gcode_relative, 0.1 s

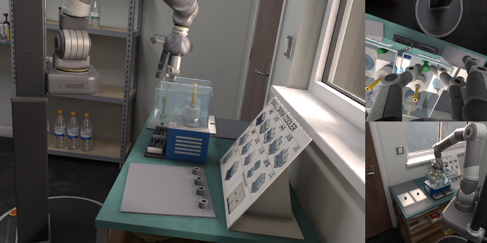R 398 -228 249, -10 3 -99, 17 98 1, 13, tips 0 -20 176, 30 96 176, 0 16 178, -30 95 176. Base. Camera -69 -1449 507, 39 87 -31, 92 -37 11

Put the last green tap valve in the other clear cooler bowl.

G91 G1 X0.9 Y0.4 Z-1.3 A0.0 B0.0 C0.0 S0.5
